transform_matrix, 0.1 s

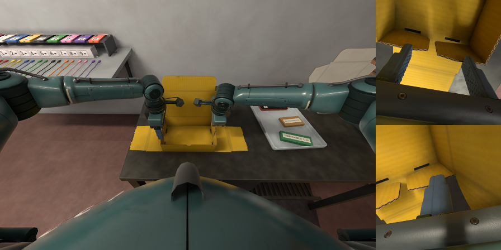R 527 -119 79, 36 -1 -93, 93 -1 36, 0. L 474 109 85, 2 0 -100, -100 1 -2, 73. Base. Head 0 50. Camera 103 0 543, 65 0 -76, 0 -100 0
right matrix: 0.011 0.933 0.359 0.527 1.000 -0.007 -0.011 -0.119 -0.007 0.359 -0.933 0.079; gripper: 0.000
left matrix: -0.015 -1.000 0.025 0.474 -1.000 0.015 -0.003 0.109 0.003 -0.025 -1.000 0.085; gripper: 0.073
base: 0.000 0.000 0.000
head: -0.002 0.867

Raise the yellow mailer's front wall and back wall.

right matrix: 0.009 0.940 0.342 0.528 1.000 -0.005 -0.011 -0.120 -0.008 0.342 -0.940 0.062
left matrix: -0.015 -1.000 0.002 0.487 -1.000 0.015 -0.002 0.109 0.002 -0.002 -1.000 0.073; gripper: 0.072
base: 0.000 0.000 -0.001
